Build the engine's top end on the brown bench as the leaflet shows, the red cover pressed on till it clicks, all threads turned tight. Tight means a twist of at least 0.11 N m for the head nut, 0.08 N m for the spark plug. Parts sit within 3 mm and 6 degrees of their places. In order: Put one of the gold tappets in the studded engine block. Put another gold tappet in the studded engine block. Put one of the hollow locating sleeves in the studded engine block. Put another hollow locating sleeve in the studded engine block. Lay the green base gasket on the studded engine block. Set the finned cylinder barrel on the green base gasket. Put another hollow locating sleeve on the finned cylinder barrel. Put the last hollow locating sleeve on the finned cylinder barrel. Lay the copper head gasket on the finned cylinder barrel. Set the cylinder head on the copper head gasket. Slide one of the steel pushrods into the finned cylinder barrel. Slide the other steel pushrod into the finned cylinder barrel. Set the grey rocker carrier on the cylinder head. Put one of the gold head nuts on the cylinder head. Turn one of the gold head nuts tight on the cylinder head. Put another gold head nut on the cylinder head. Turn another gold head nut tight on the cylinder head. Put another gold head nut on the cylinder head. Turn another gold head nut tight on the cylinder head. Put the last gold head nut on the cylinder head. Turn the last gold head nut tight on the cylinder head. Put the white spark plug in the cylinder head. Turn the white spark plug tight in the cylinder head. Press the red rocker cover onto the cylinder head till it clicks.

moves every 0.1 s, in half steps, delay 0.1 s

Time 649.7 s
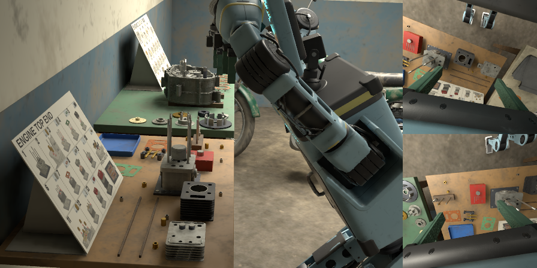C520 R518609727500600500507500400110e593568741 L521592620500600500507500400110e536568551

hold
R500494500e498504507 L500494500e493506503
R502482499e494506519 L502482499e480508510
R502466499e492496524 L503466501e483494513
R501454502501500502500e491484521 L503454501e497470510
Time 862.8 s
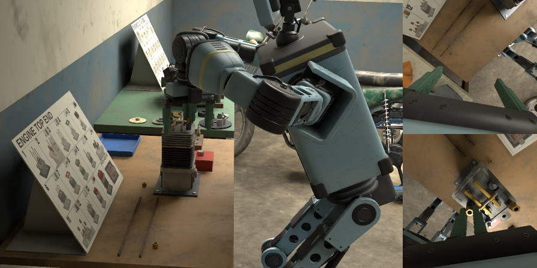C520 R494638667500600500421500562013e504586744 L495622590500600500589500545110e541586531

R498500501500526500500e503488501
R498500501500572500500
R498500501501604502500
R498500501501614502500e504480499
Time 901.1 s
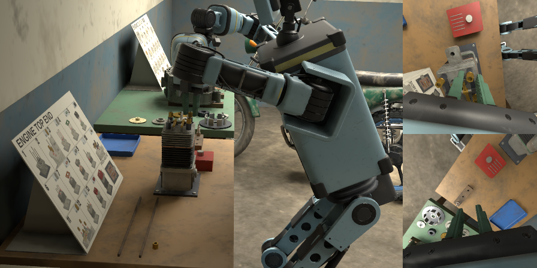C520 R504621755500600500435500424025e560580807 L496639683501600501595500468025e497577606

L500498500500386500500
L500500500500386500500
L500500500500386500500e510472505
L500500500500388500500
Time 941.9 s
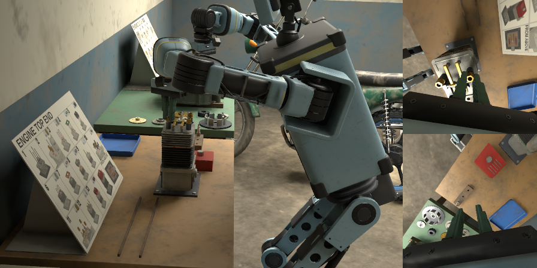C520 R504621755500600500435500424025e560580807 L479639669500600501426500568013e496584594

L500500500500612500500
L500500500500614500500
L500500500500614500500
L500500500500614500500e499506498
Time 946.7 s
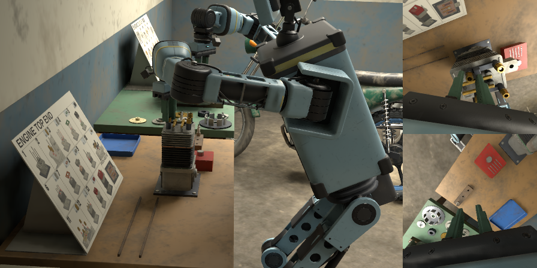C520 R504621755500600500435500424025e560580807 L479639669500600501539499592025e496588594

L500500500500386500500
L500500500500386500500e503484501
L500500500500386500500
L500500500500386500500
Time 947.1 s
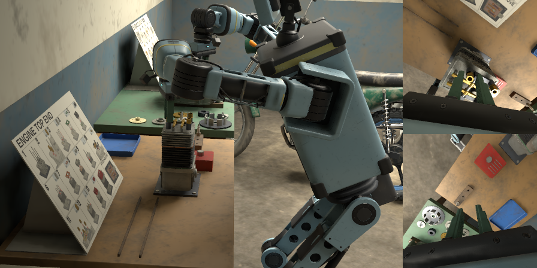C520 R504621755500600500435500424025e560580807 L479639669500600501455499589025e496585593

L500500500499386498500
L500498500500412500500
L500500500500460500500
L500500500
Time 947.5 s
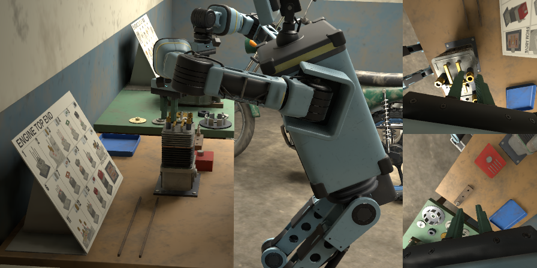C520 R504621755500600500435500424025e560580807 L479639669500600501412500547025e496583594

L500500500500500500500
hold
hold
L500500500500500500475
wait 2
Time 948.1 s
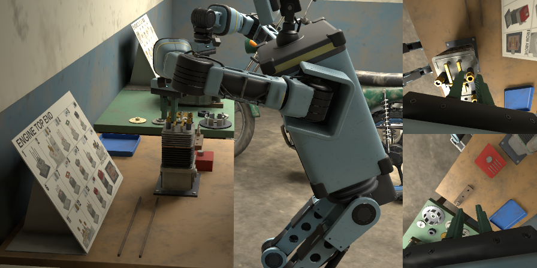C520 R504621755500600500435500424025e560580807 L479639669500600501411500546014e496583594

L500500500
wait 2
L500500500500526500500
L500500500500572500500e500500500
L500500500500604500500
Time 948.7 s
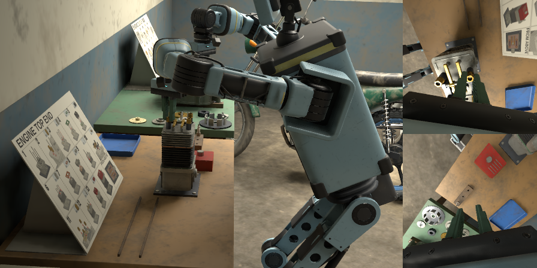C520 R504621755500600500435500424025e560580807 L479639669500600501420500560013e496584594

L500500500500612500500
L500500500500614500500
L500500500500614500500
L500500500500614500500
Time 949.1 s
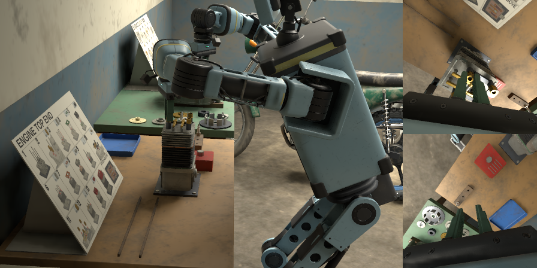C520 R504621755500600500435500424025e560579807 L479639669500600501493499600013e496587594

L500500500500614500500
L501500502500614500500
L501500502500614500500e499504503
L501502502500614500500
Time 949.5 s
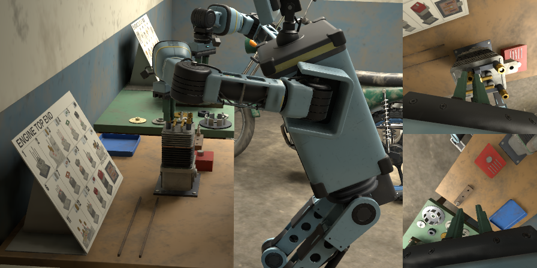C520 R504621755500600500435500424025e560580807 L479639669500600500572499570013e495589594

L501502502500614500500
L501502502500614500500
L501502502500614500500
L501502502500614500500
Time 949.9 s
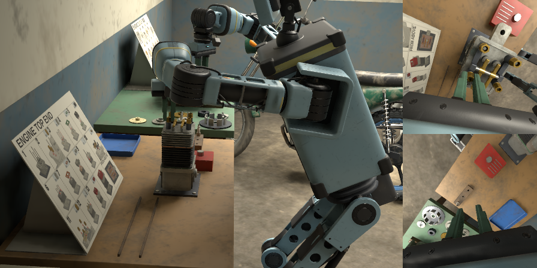C520 R504621755500600500435500424025e560580807 L479639669500600500599500490013e495591594

L501502502500614500500e500502500
L503502501500614500500
L503502501500614500500
L503502501499614498500
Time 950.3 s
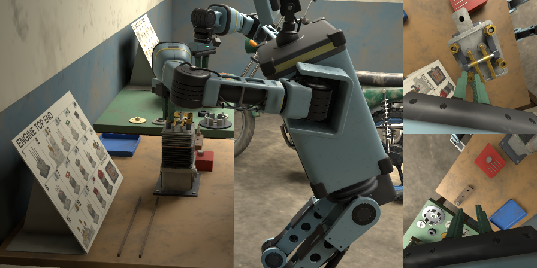C520 R504621755500600500435500424025e560580807 L479639669500600500556501417013e495592594

L503502501499614498500
L503502501499614498500
L503502501499614498500
L503502501499614498500
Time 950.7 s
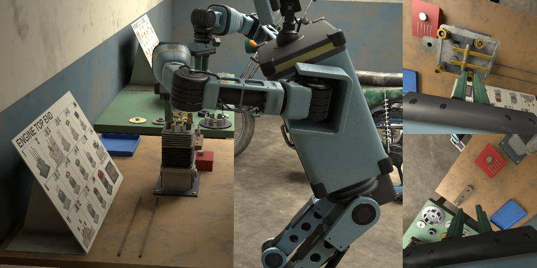C520 R504621755500600500435500424025e560580807 L479639669500600501473500404013e495594594

L503502501500614500500e500500500
L502502499500588500500
L502502499499542498500
hold
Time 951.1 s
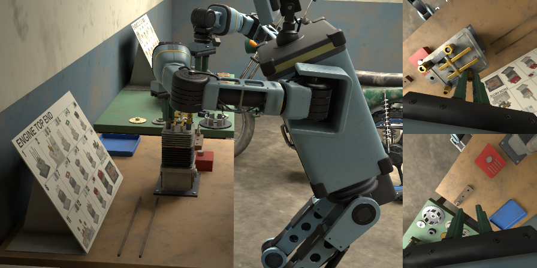C520 R504621755500600500435500424025e560579807 L479639669500600501416500445013e495595594

hold
L502502499500500500512
hold
hold
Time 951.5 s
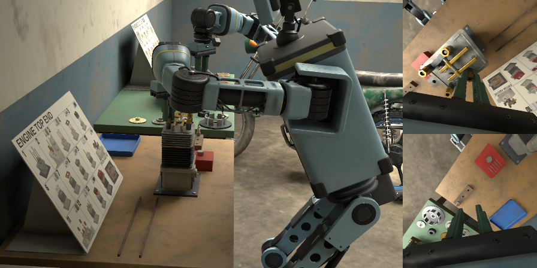C520 R504621755500600500435500424025e560580807 L479639669500600501415500447022e495595594

hold
L500500500500492500500
L500500500500452500500
L500498500500408500500
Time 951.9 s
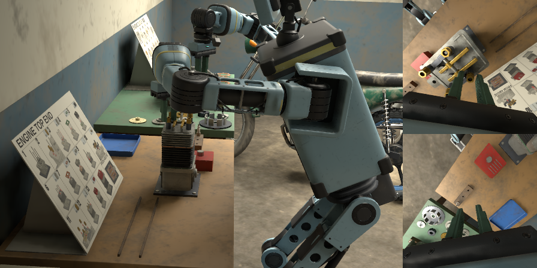C520 R504621755500600500435500424025e560580807 L479639669500600501420500440025e495595594

L500498500500390500500
L500500500500386500500
L500500500500386500500
L500500500500386500500e501490497
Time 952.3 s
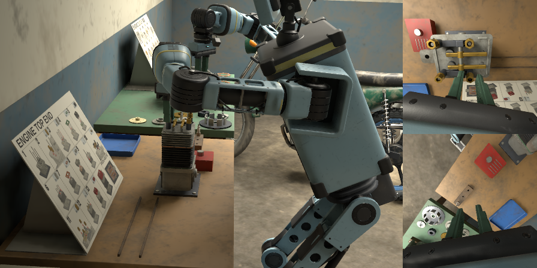C520 R504621755500600500435500424025e560580807 L479639669500600500490500401025e495594594

L500500500500386500500
L500500500500386500500
L500500500500386500500
L500500500500386500500
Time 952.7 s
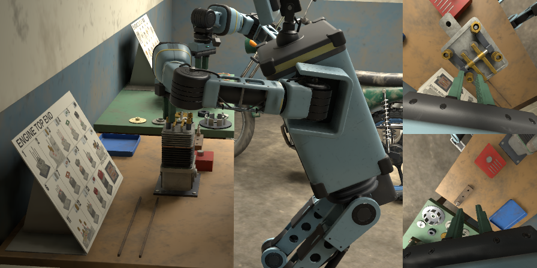C520 R504621755500600500435500424025e560580807 L479639669500600500570500428025e495592594

L500500500500386500500
L498500501500386500500e502486499
L498500501501386502500
L500500500501386502500
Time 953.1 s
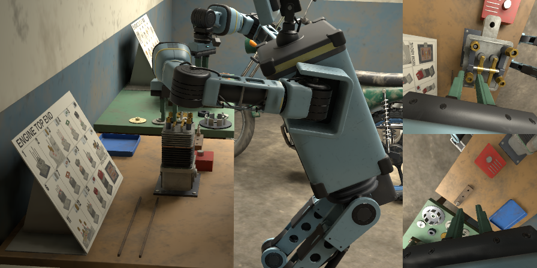C520 R504621755500600500435500424025e560580807 L479639669500600500600500508025e495590594

L502500499500386500500
L500498500500386500500
L500500500500386500500
L500500500500388500500
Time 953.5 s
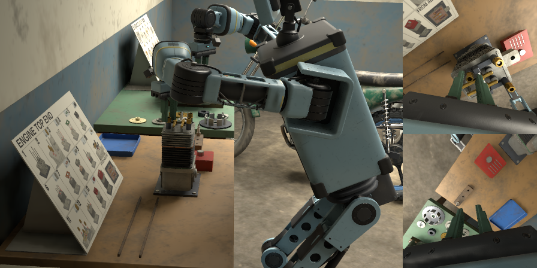C520 R504621755500600500435500424025e560580807 L479639669500600500558500581025e496588594

L500500500500388500500
L500500500500386500500e503484501
L500500500500386500500
L500500500500386500500
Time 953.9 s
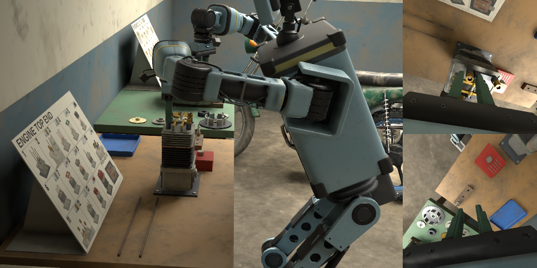C520 R504621755500600500435500424025e560579807 L479639669500600500475500597025e496585594

L500500500500386500500
L500500500500394500500
L500500500500434500500
L500500500500478500500
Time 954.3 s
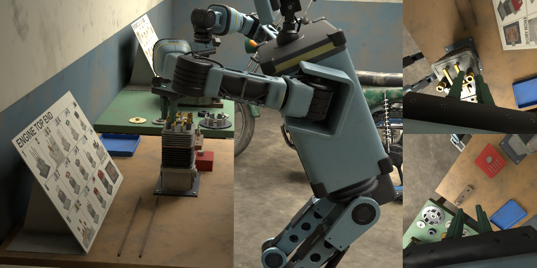C520 R504621755500600500435500424025e560579807 L479639669500600500413500550025e496584594

hold
hold
L500500500500500500475
hold
hold
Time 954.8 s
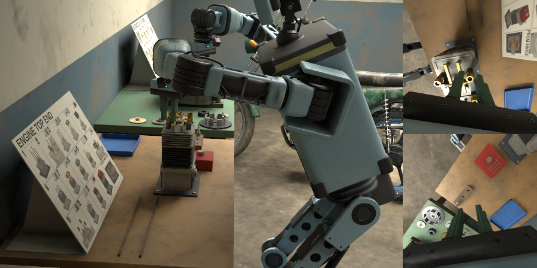C520 R504621755500600500435500424025e560579807 L479639669500600500411500546018e496584594

hold
hold
hold
L500500500500526500500
L500500500500570500500
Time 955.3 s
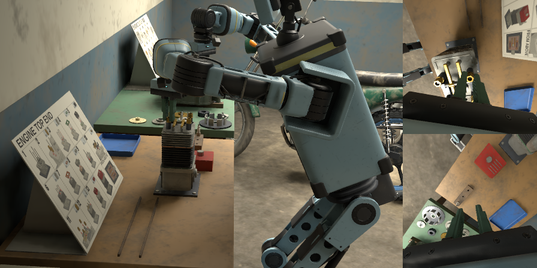C520 R504621755500600500435500424025e560579807 L479639669500600500415500553013e496584594

L500500500500600500500
L500500500500610500500e498508501
L500500500500612500500
L500500500500610500500
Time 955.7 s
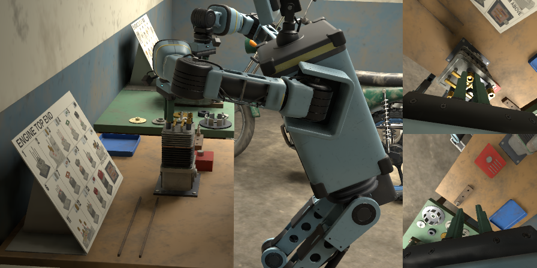C520 R504621755500600500435500424025e560580807 L479639669500600501480500598013e496586594

L500500500500610500500
L501500502500610500500
L501500502500610500500e499506503
L501500502500612500500
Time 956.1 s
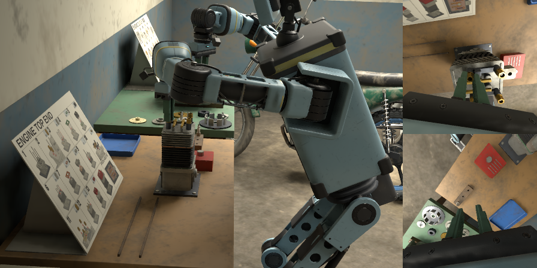C520 R504621755500600500435500424025e560580807 L479639669500600501560500580013e495589594

L501500502500612500500
L501500502500610500500
L501500502500610500500
L501500502500612500500e500502500
